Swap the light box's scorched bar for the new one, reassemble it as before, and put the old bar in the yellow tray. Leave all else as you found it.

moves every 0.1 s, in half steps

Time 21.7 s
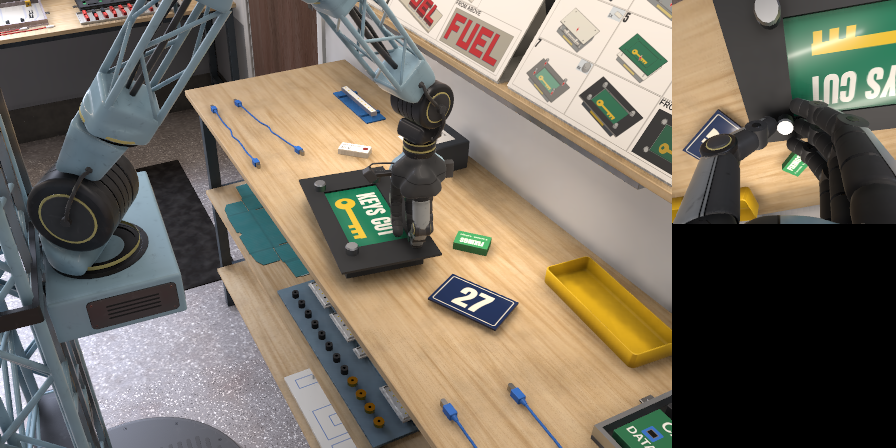C535 R530700525500600500482500598021t500479676i530515677m500523679r470515677e464546480

R500500500500400500500t500507498m500490497
R500500500500400500500t500505498i500502500m500491497r500502500
R500500500500400500500t500503499m500492498
R500500500500402500500i500502501r500502501
R500500500500404500500
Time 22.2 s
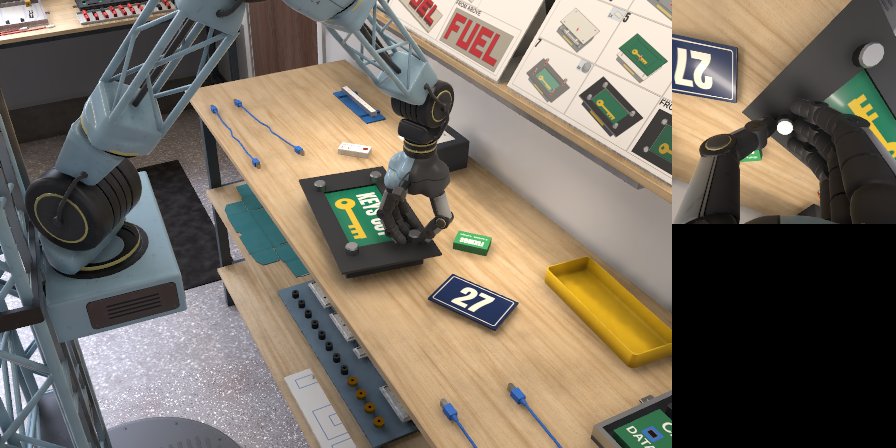C535 R531700525500600500410500543022t500478676i530517677m500523679r470516677e468551468

R500500500500428500500t500502499i500501500m500496499r500501500
R500500500t500501500i500499499m500501500r500499499
R500500500500506500500t500500499
R500500500500528500500t500499500i500501500m500501500r500501500
R498500499502550501500m500501500
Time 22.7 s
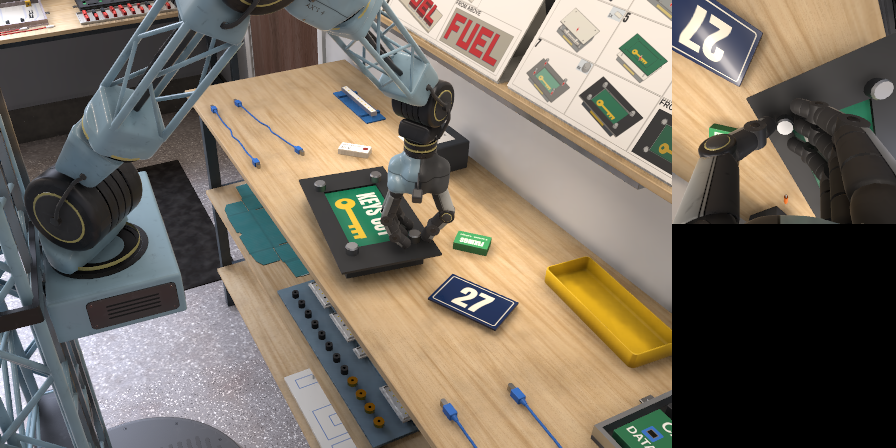C535 R531700525500600500402500522024t500477676i530517677m500524679r470516677e469552465

R498498499502574501500t500499500i500502500m500502500r500502500
R498498499499590502500t500495500i500506500m500505500r500506500
R500500500499596502500t500494500i500507501m500503499r500507501
R498500499500596500500t500496500i500507501m500501499r500507501
R498498499500596500500m500499499e486486540
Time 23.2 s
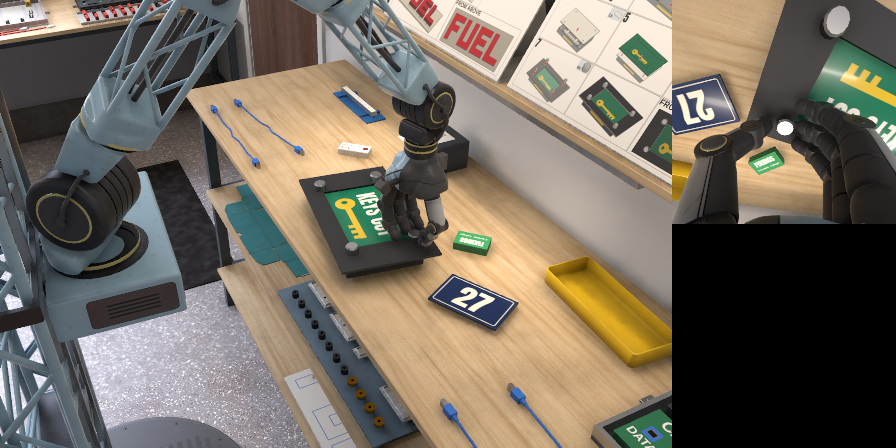C535 R530700525499600500442499581032t500472676i530523677m500528679r470522677e465548476

R497498501500596500500
R500500500499596502500
R498500499499596502500m500499500r500501500
R497500501500596500500
R499500502498596499500
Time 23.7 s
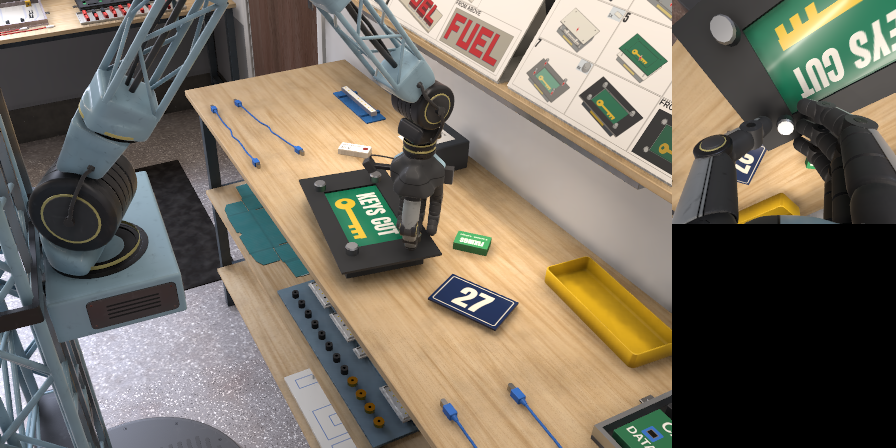C535 R530700525500600501538500593032t500472676i530525678m500526678r470526678e462545487

R499500502499596502500
R499500502500596500500
R499500502500596500500
R499500502500596500500
R501500503500596500500
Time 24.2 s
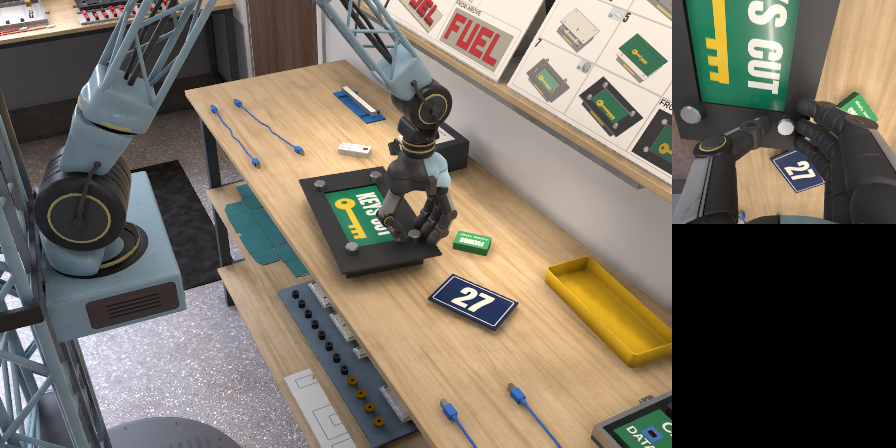C535 R530700526500600500596500526031t500472676i530525678m500526678r470526678e458543497

R500500500499596502500e492500531
R499500502499594502500
R502500501500594500500
R501500503500596500500
R501500503500596500500
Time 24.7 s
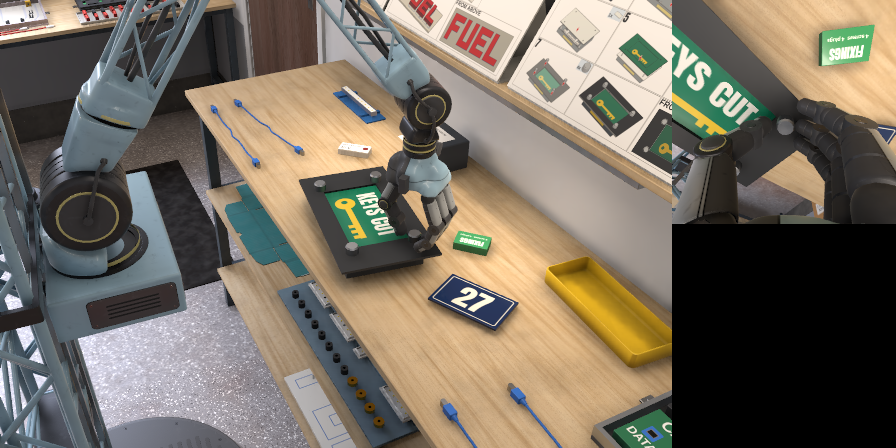C535 R530700526500600501585501448031t500472676i530525678m500526678r470526678e456544507

R502500501498596499500
R503500499497596501500
R500500500499596502500
R503500499500596500500
R501500498500596500500
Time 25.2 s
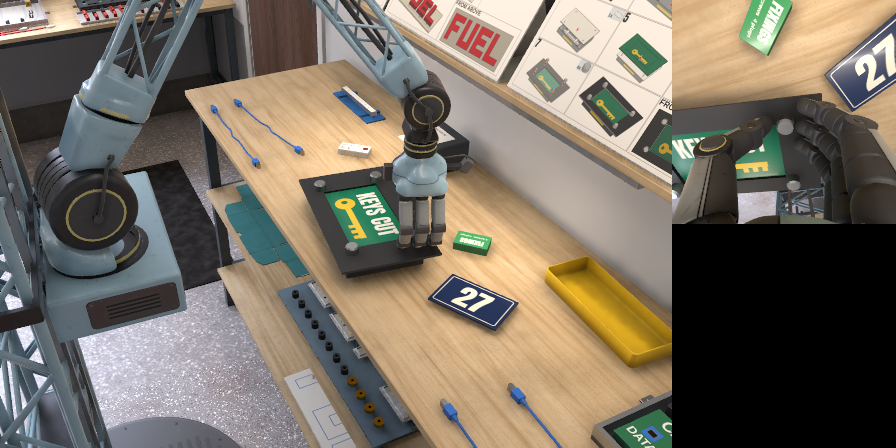C535 R530700526499600500510500400031t500472676i530525678m500526678r470526678e453545517

R500500500500596500500t500503500i500499500m500497500r500498500
R500500500500596500500t500506500i500496500m500494500r500495500
R501500498499596502500e492508536
R501502498499566502500t500506500i500496500m500499500r500495500
R502502501498526499500i500496500r500496500
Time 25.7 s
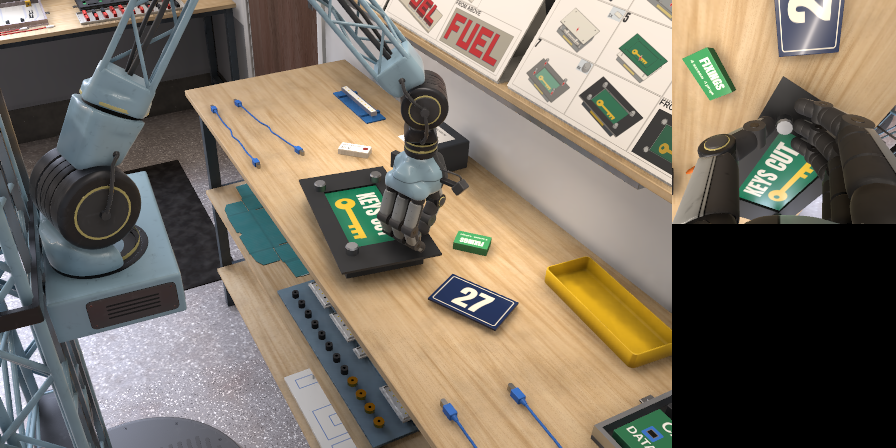C535 R531700526499600501427500432023t500477676i530522678m500523679r470521678e451547526

Rt500504499i500499500m500496499r500499500
Rt500507497i500498499m500492498r500498499
R500500500500496500500t500511495i500497498m500489497r500497498
R500500500500464500500m500490497
R498498499500426500500t500511496i500496499m500488497r500496499
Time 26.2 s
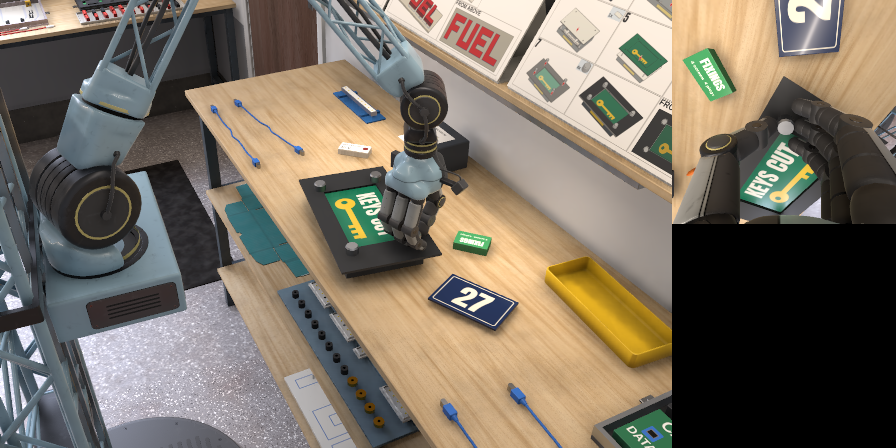C535 R531700526500600500433500426021t500479675i530518676m500524679r470517676e451547526

R498498499500404500500
R498498499500400500500
R498498499500400500500
R498498499503402499500
R498498499503404499500
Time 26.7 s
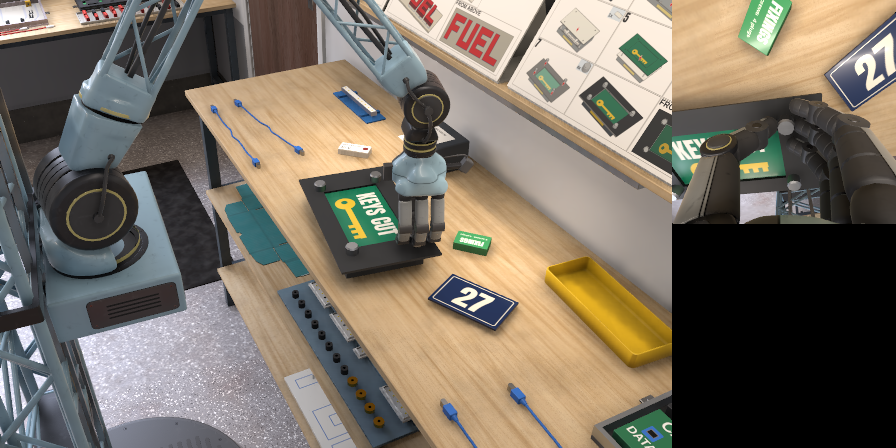C535 R530700526500600500519500402021t500480675i530515676m500524679r470515676e453544516

R498498499500404500500
R498498499500404500500t500509496
R499498497502404501500t500509497
R499498497502404501500
R501498498502404501500t500508497i500501500r500501500
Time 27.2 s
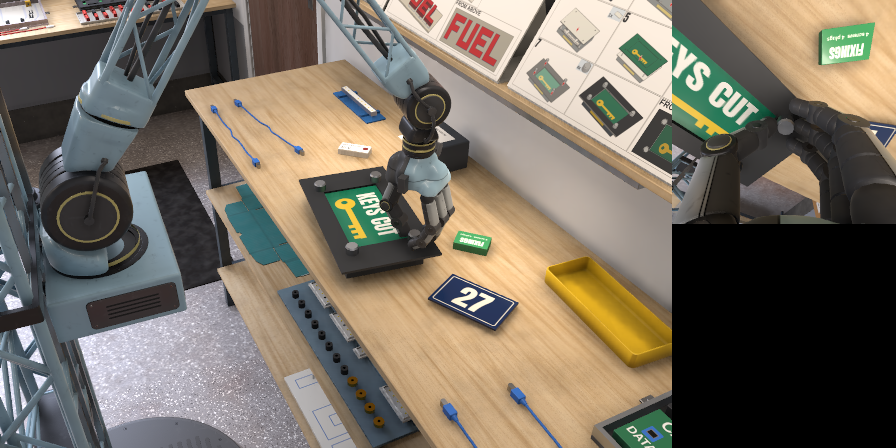C535 R530700526500600500589500455021t500479676i530515676m500523679r470515676e456543506

R500498500501406498500e511498454
R499498497501406498500i500501501m500489497
R499498497502404501500
R501498498499404502500
R501498498500404500500
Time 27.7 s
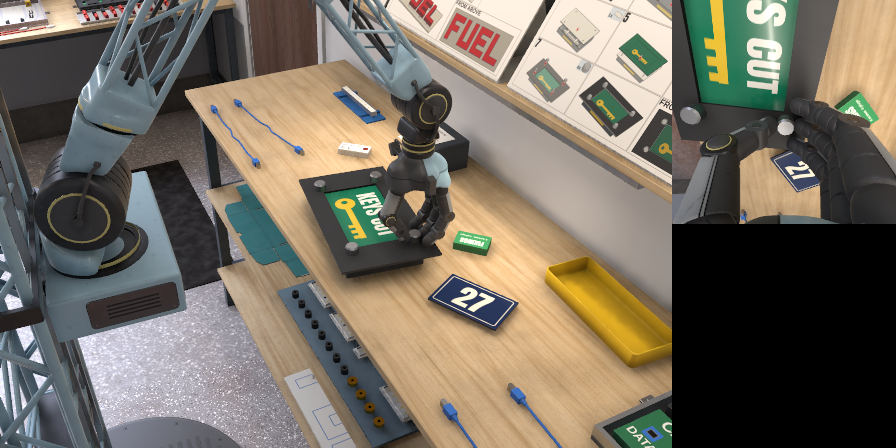C535 R530700526500600500594500534020t500479676i530516677m500523679r470515676e459544495

R501498498500404500500
R501498498502404501500t500508498
R501500498500406500500
R501498498500406500500t500507498r500500501
R500498500500404500500t500506498i500501500m500491497r500501501
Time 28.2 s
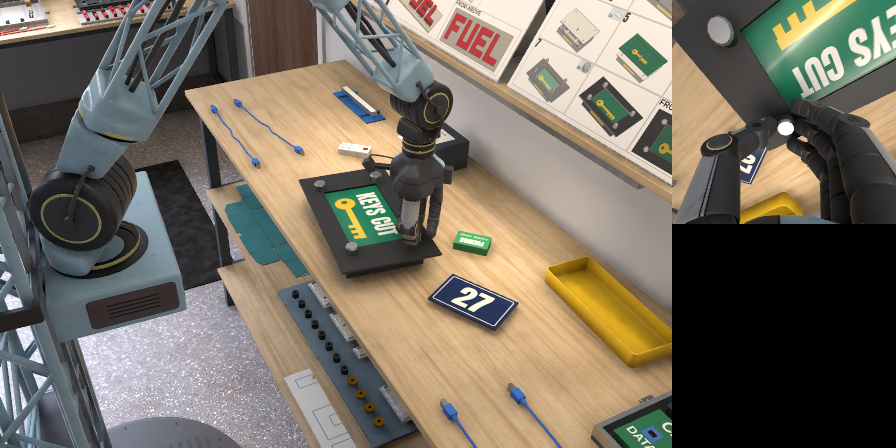C535 R530700525500600500531500595020t500479676i530516677m500523679r470515676e462545485

R502500501500404500500t500505498m500492497
R502498501500402500500t500504498i500502500r500502500
R502498501500400500500t500503499m500493498
R500498500500400500500t500504499m500492498
R500500500500400500500t500507498i500499500m500491497r500499500
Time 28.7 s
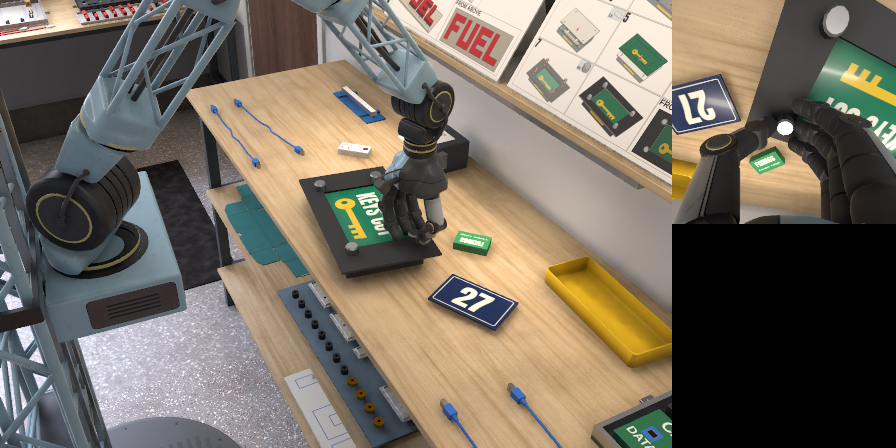C535 R530699525500600500442500582021t500478676i530518677m500523679r470517677e466548474

R502500501500402500500t500509497i500498500m500490497r500498500
R502498501502404501500e519524447
R500498500502420501500t500505498i500499500m500494498r500499500
Rt500501500i500501500m500499500r500501500
R499498502500500500500t500499500i500502500m500501500r500502500
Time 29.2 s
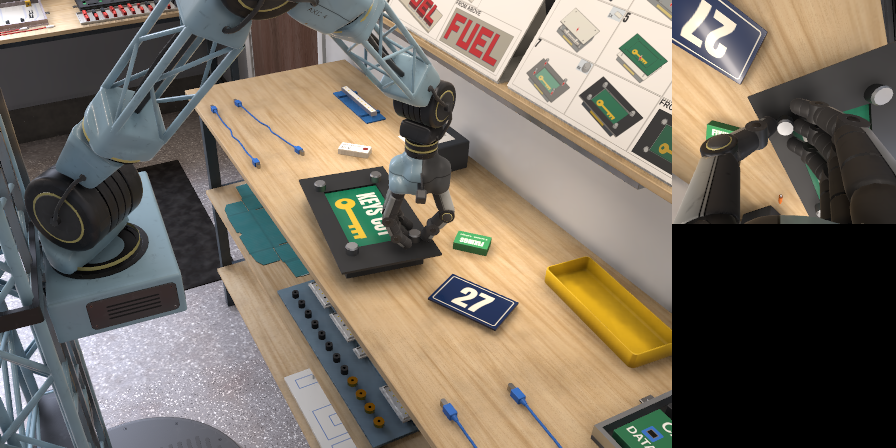C535 R531699525500600500401500512021t500478676i530516677m500523679r470516677e470553463

R497500501500524500500t500498500i500503500r500503500
R498500499500544500500m500501500
R498500499500570500500t500499500i500503500r500503500
R498498499500590500500t500496499i500505500m500504499r500505500
R500498500500596500500t500494500i500506501r500506501
